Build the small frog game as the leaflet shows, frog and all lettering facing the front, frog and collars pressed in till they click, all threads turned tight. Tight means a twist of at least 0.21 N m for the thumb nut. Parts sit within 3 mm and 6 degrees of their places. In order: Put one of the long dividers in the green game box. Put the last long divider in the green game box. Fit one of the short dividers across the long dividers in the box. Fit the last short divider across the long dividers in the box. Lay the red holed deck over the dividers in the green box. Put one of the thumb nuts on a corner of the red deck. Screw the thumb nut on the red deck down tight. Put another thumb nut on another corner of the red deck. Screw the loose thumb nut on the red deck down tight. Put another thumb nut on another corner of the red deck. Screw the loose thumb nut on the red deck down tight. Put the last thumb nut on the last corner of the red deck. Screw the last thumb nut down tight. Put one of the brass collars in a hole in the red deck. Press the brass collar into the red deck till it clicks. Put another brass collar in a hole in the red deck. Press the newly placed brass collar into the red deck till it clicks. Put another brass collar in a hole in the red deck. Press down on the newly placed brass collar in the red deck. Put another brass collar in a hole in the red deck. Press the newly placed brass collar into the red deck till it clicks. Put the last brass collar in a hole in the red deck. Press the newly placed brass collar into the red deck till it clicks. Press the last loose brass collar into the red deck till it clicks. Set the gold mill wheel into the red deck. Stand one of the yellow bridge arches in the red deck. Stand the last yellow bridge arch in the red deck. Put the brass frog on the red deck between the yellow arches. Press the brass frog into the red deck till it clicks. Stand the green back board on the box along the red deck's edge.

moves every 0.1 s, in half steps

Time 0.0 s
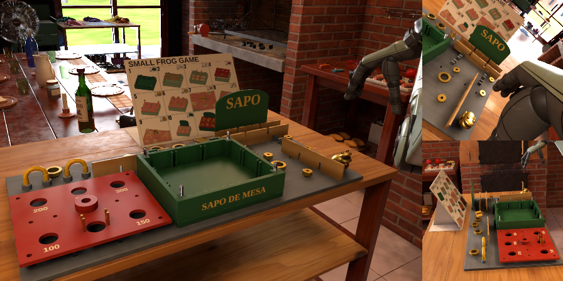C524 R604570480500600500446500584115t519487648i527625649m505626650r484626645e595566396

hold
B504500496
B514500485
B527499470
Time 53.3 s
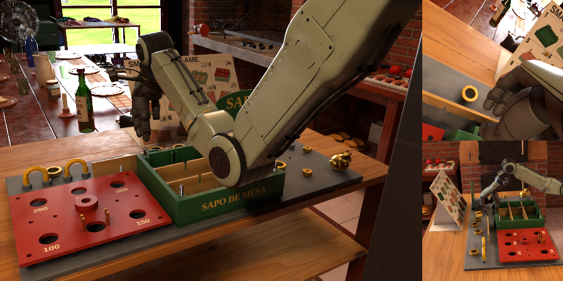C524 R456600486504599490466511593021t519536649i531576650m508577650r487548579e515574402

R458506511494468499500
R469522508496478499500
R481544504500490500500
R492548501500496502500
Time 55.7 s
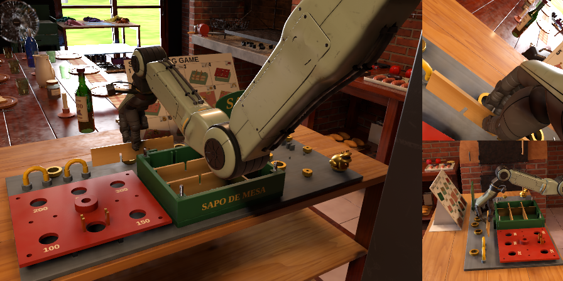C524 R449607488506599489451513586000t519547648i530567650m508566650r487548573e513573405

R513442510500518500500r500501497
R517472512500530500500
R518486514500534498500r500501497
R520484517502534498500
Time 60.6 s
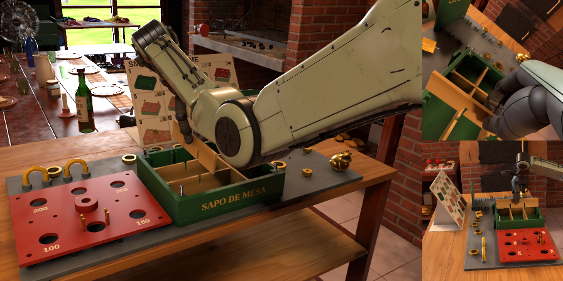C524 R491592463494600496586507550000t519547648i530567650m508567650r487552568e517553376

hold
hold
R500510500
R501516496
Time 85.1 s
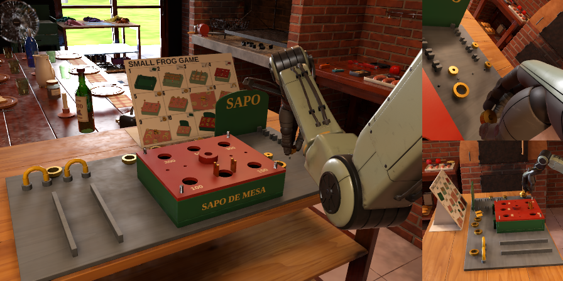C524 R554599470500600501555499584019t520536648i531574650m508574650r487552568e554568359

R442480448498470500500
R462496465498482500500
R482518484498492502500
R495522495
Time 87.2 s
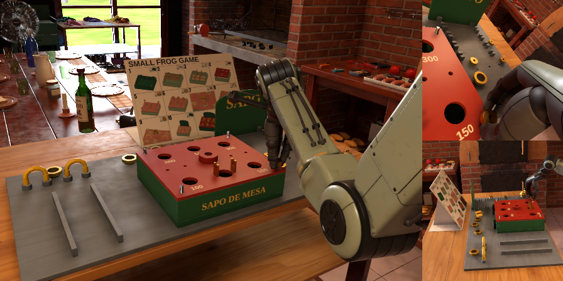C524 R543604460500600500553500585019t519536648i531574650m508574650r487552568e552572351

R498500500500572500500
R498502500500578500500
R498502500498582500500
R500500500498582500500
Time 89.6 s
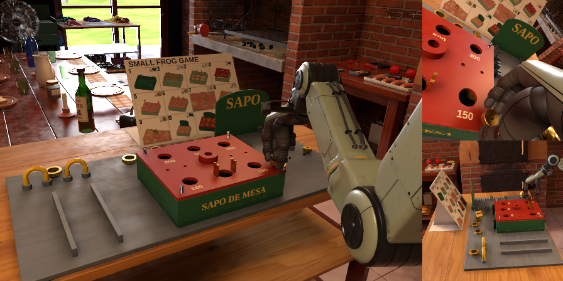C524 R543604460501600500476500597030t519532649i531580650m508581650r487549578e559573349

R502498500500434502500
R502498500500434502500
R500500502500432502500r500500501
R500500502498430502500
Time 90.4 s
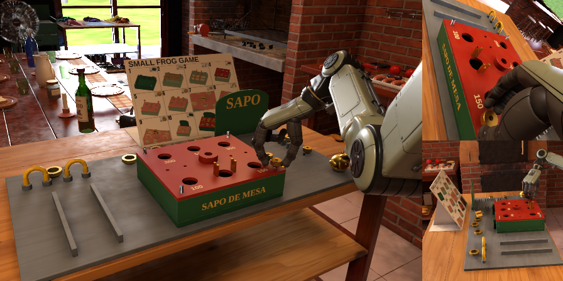C524 R543604460500600501402500521030t519532649i531580650m508581650r487548580e567561371

R502498500498426500500
R500498500498430500500
R498498500498438500500
R500498500498446500500
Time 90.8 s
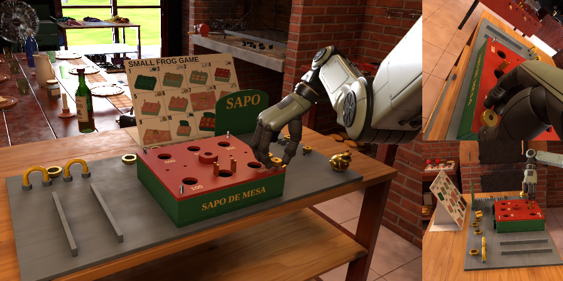C524 R543604460500600501404500471030t519532649i531580650m508581650r487548580e567547386

R500498500498448500500
R500498500500460500500
hold
hold
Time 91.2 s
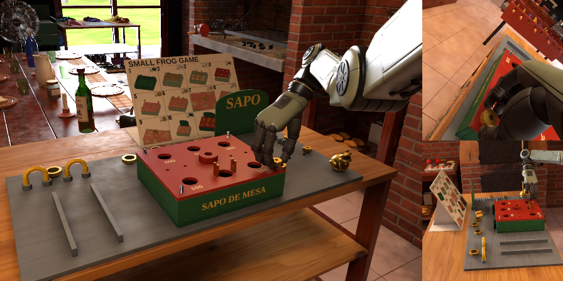C524 R543604460500600501414500450030t519532649i531580650m508581650r487548580e565536394

hold
Rt500502500i500497500m500497500
R502500500500504500500t500505500i500495500m500495500
Ri500495500m500495500
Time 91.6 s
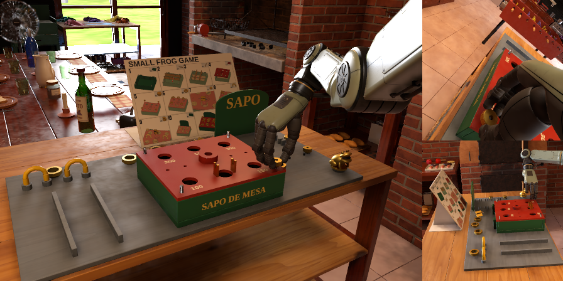C524 R544604460500600501413500451024t519534649i531577650m508577650r487548580e565537394

R500500500500504500500t500504500i500494500m500494500
R500500500500504500500t500499500i500499500m500494500
R500500500500508500500t500502499i499498499m500499499
R500500500500528500500t501508498i499496499m500498498r500501498
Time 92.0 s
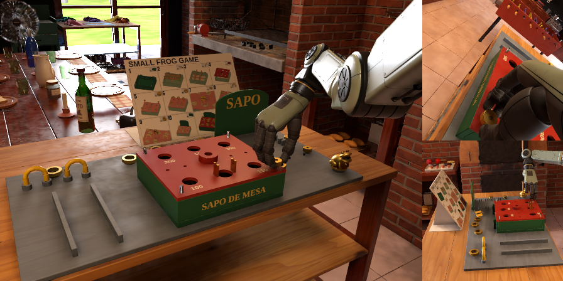C524 R543604460500600501410500457022t519534649i531575650m508575650r487548580e565538393

R502500500500548500500t501513497i499495498m500496497r500500496
R502500500500554500500t501511498m500497499
R500500500500560500500t502511497i499494498m500496498r500500496
R500500500500568500500t502512497i499493498m499495498r500500497
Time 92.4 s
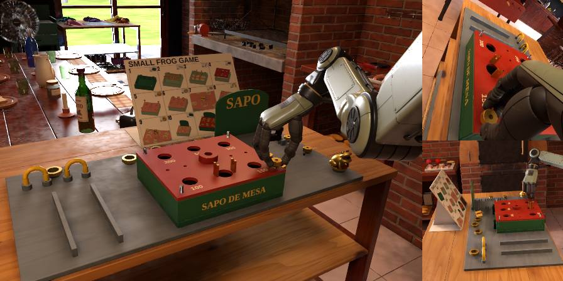C524 R544604460501600500400501500019t519536648i531575650m508575649r487548575e567551382

R500500500500572500500r500500497
R500500500502574500500r500501497
R500500500502578500500r500501497
R500500500502578500500
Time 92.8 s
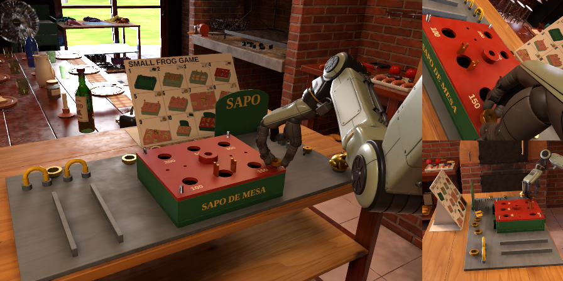C524 R544604460500600500417500556019t519536648i531575650m508574649r487549571e566564366

R498500500502574500500r500501497
R498500500500570500500
R500500500500568500500
R500500500500568500500t503512497r500502499
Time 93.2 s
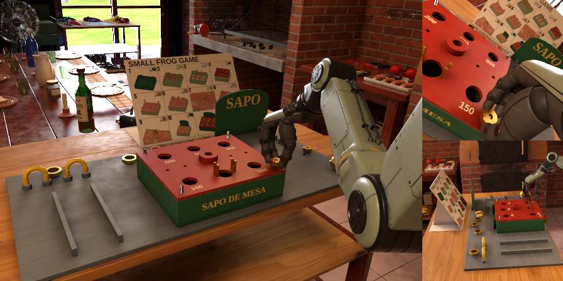C524 R544604460500600500458500591019t519536648i531574650m508574649r487550568e562571354

R498500500500566500500
R500500502502564498500
R500500502500564498500
R498500502500566500500
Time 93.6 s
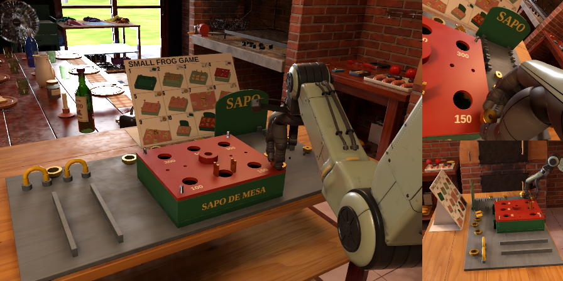C524 R544604460499600500507500600019t519536648i531574650m507574649r487552568e558573349

R500500502500566498500
R500500502500566498500
R500500502500570500500
R500500502498572500500
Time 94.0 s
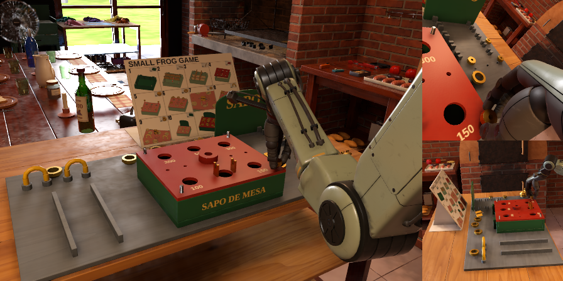C524 R544604460499600501551499586019t519536648i531574650m507574649r487552568e552572351

R500500502498574498500
R500500502498576498500
R500500502498578500500
R500500502498580500500
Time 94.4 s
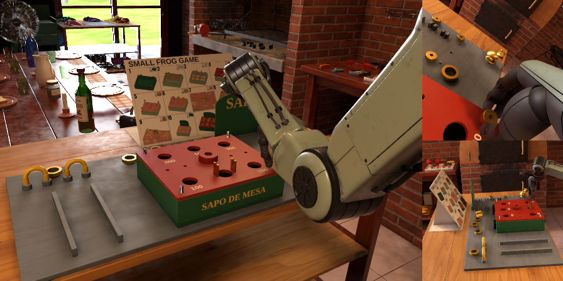C524 R543604460500600502593500537019t518536648i531574650m507574649r487552568e545565362

R502498502496576499500
R502498502496548499500
hold
hold
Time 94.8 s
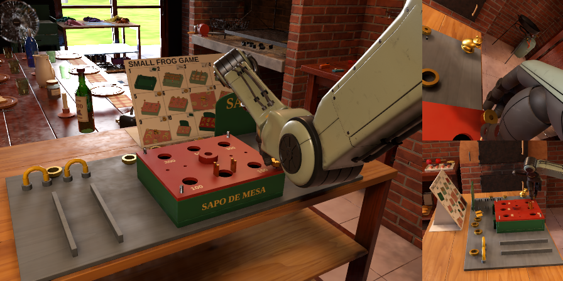C524 R543604460500600501600500509019t518536648i531574650m507574649r487552568e541557372

hold
Rt504509498i499496499m500497499
R502500500498492500500t501503500i500499500m500499500
R502500500498464500500t499500500i500501500m500501500
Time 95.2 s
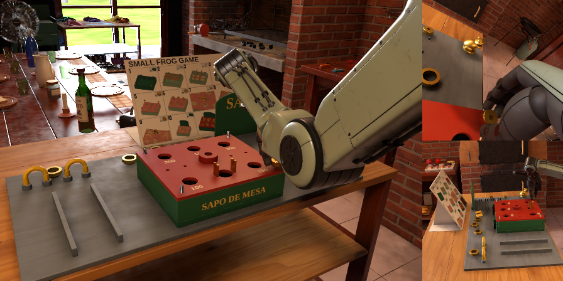C524 R543604460500600501599499515020t518535649i531574650m507574650r487552568e541558371

R502500500500434500500t500499500
R502500498500422500500i500501500m500501500
R500502498498420500500i500501500m500501500
R500502498498420500500t499499499i500503500m500503500
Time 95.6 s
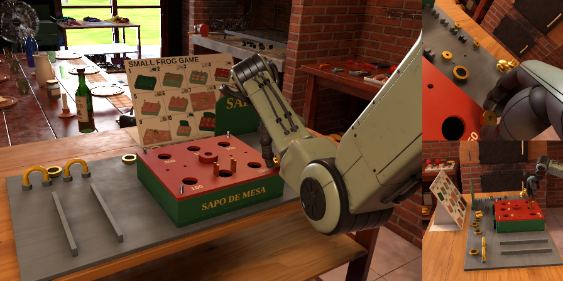C524 R543604460501600500574500567024t518533649i531576650m507576650r487552568e547568359

R500502498500424500500t499497499i500504500m500504500
R500502500500426502500i500503500
R500502500500428502500t500499500i500502500r500499501
R502502498500430502500t501500500r500498505
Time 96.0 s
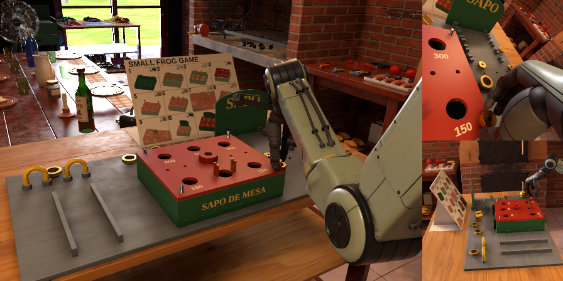C524 R544603460501600500527500596030t517530648i531579650m507580650r487551569e554573350

R500502498500432502500t502501500i500501500m501501500r500499506
R500504498500434502500i500501500r500499507
R500502500500434502500r500499506
R500502500500432502500r500498505
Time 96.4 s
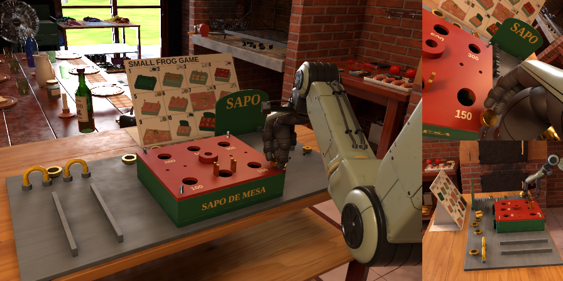C524 R544604460501600501476500597030t519531648i531580650m508580650r487549577e559573349

R500500500500432502500
R500502500498432502500
R500502500498430502500r500500501
R500500500498428502500
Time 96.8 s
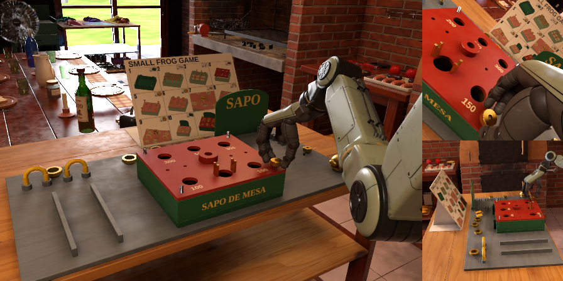C524 R544604460501600501431500572030t519531648i531580650m508580650r487548579e564570357

R500500500498426500500
R500500500498422502500
R498500498498420502500
R500498500498422502500
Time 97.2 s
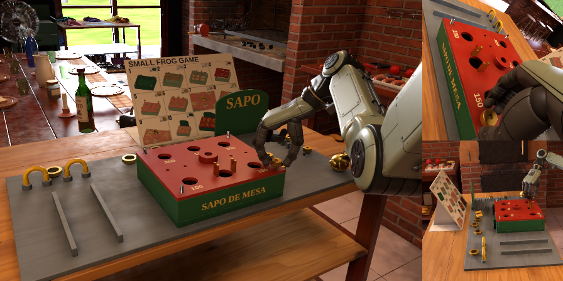C524 R544604460501600501402501522030t519531648i531580650m508580650r487548580e567561371

R500498500498424502500
R500498500498430502500
R500498498498438500500
R498496498498444500500
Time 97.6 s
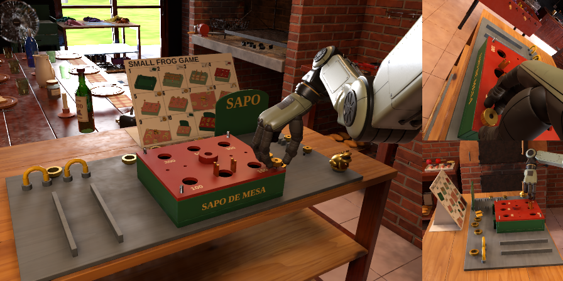C524 R544604460500600501404500471030t519531648i531580650m508580650r487548580e567546387

R498498500500446500500
R500498500500462500500
R500498500498484500500
hold
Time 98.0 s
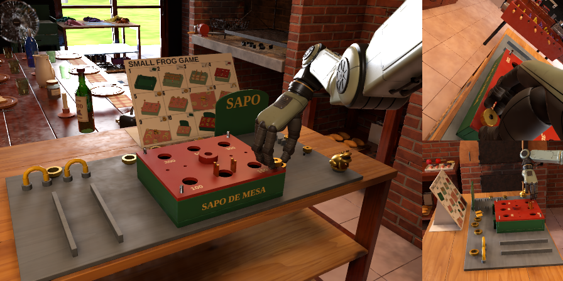C524 R544604460500600500414500449030t519531648i531580650m508580650r487548580e565536395

hold
Rt500499500
R500500500500502500500t500502500i500497500m500497500
R500500500500504500500t500503500i500495500m500495500
